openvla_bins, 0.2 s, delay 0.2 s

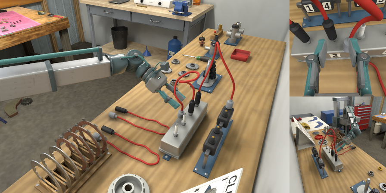R 126 17 797, 75 66 -6, -54 55 -63, 38. Base. Camera 1438, 0 -82 -58

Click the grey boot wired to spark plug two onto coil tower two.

124 130 126 136 125 131 100 128 128 128
